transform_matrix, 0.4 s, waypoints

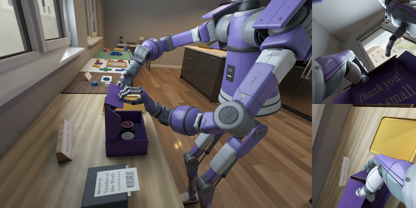R 545 -116 202, 44 80 -40, 27 -55 -79, 64, tips 15 7 125, 21 86 126, 4 87 125, -14 87 121. L 527 11 212, 100 -1 -6, -6 0 -100, 3, tips 15 -35 125, 20 -53 126, 4 -54 124, -13 -52 122. Camera 535 592 461, -23 -87 -43, -97 21 10
right matrix: 0.856 0.273 0.439 0.545 -0.238 -0.546 0.803 -0.116 0.459 -0.792 -0.403 0.202; gripper: 0.064; thumb: 0.015 0.007 0.125; index: 0.021 0.086 0.126; middle: 0.004 0.087 0.125; ring: -0.014 0.087 0.121
left matrix: -0.008 -0.063 0.998 0.527 -1.000 0.001 -0.008 0.011 -0.001 -0.998 -0.063 0.212; gripper: 0.003; thumb: 0.015 -0.035 0.125; index: 0.020 -0.053 0.126; middle: 0.004 -0.054 0.124; ring: -0.013 -0.052 0.122

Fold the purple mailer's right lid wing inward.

right matrix: 0.855 0.272 0.441 0.545 -0.241 -0.544 0.804 -0.115 0.459 -0.794 -0.400 0.202; thumb: 0.014 0.007 0.125; middle: 0.004 0.086 0.125; ring: -0.013 0.085 0.121
left matrix: -0.029 -0.285 0.958 0.500 -1.000 0.008 -0.028 0.016 0.001 -0.958 -0.285 0.222; gripper: 0.018; thumb: 0.015 -0.028 0.124; index: 0.019 -0.067 0.126; middle: 0.004 -0.064 0.124; ring: -0.013 -0.065 0.121
